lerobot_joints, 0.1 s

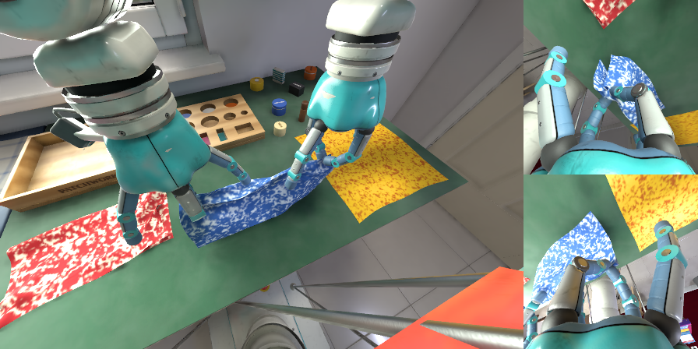R joints 58 53 -81 129 -108 81 76, 267 -189 891, -15 0 -99, -96 -23 14, 0, tips 0 -10 120, 76 0 122, 0 1 117, -76 0 122. L joints 66 21 -81 110 -107 85 113, 268 17 892, -14 -1 -99, 97 21 -14, 0, tips 0 7 119, 75 0 122, 0 -5 118, -76 0 122. Torso joints 521. Base. Head -22 55. Camera 143 -27 1104, 53 -21 -82, -37 -93 0
{"right_j1.pos": 58.4, "right_j2.pos": 52.6, "right_j3.pos": -81.0, "right_j4.pos": 129.3, "right_j5.pos": -108.0, "right_j6.pos": 81.3, "right_j7.pos": 75.6, "right_grip.pos": 0, "right_thumb_x.pos": 0.0, "right_thumb_y.pos": -9.6, "right_thumb_z.pos": 120.0, "right_index_x.pos": 75.9, "right_index_y.pos": 0.0, "right_index_z.pos": 121.5, "right_middle_x.pos": 0.0, "right_middle_y.pos": 0.6, "right_middle_z.pos": 117.4, "right_ring_x.pos": -75.6, "right_ring_y.pos": 0.0, "right_ring_z.pos": 122.0, "left_j1.pos": 66.4, "left_j2.pos": 20.7, "left_j3.pos": -81.4, "left_j4.pos": 109.8, "left_j5.pos": -106.7, "left_j6.pos": 85.1, "left_j7.pos": 113.0, "left_grip.pos": 0, "left_thumb_x.pos": 0.0, "left_thumb_y.pos": 7.0, "left_thumb_z.pos": 119.3, "left_index_x.pos": 75.5, "left_index_y.pos": 0.0, "left_index_z.pos": 121.8, "left_middle_x.pos": 0.0, "left_middle_y.pos": -4.9, "left_middle_z.pos": 117.8, "left_ring_x.pos": -75.5, "left_ring_y.pos": 0.0, "left_ring_z.pos": 121.9, "t1.pos": 521.0, "forward.pos": 0.0, "left.pos": 0.0, "turn_left.pos": 0.0, "pan.pos": -22.0, "tilt.pos": 55.0}

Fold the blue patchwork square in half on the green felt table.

{"right_j1.pos": 60.2, "right_j2.pos": 53.5, "right_j3.pos": -81.0, "right_j4.pos": 131.0, "right_j5.pos": -105.1, "right_j6.pos": 81.5, "right_j7.pos": 76.5, "right_grip.pos": 0, "right_thumb_x.pos": 0.0, "right_thumb_y.pos": 15.6, "right_thumb_z.pos": 98.4, "right_index_x.pos": 75.9, "right_index_y.pos": 0.0, "right_index_z.pos": 121.5, "right_middle_x.pos": 0.0, "right_middle_y.pos": -30.2, "right_middle_z.pos": 83.0, "right_ring_x.pos": -76.1, "right_ring_y.pos": 0.0, "right_ring_z.pos": 121.8, "left_j1.pos": 67.0, "left_j2.pos": 20.6, "left_j3.pos": -80.2, "left_j4.pos": 111.2, "left_j5.pos": -104.8, "left_j6.pos": 86.1, "left_j7.pos": 114.1, "left_grip.pos": 0, "left_thumb_x.pos": 0.0, "left_thumb_y.pos": -17.7, "left_thumb_z.pos": 97.6, "left_index_x.pos": 75.5, "left_index_y.pos": 0.0, "left_index_z.pos": 121.5, "left_middle_x.pos": 0.0, "left_middle_y.pos": 26.6, "left_middle_z.pos": 84.5, "left_ring_x.pos": -75.5, "left_ring_y.pos": 0.0, "left_ring_z.pos": 121.8, "t1.pos": 519.4, "forward.pos": 0.0, "left.pos": 0.0, "turn_left.pos": 0.0, "pan.pos": -22.1, "tilt.pos": 54.9}
